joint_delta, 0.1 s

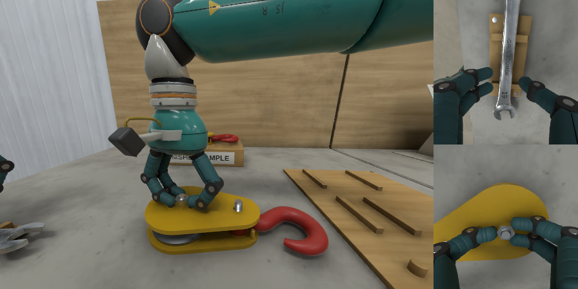R joints 98 22 -76 90 -91 87 -163, 398 74 28, 0 -1 -100, 34 94 -1, 15, tips 0 -19 129, 12 14 131, -12 12 131. L joints 64 99 -59 128 -84 78 46, 335 356 45, 0 0 -100, 100 1 0, 34, tips 0 26 145, 12 -25 147, -12 -25 146. Torso joints 479. Base. Head 4 14. Camera 201 7 175, 97 7 -24, 7 -100 0

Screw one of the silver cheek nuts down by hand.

R499500501498501501728485t500505497i500496498m500498498 L500500500500500500500501t500500500i500500499m500500500 B500500500 E500500
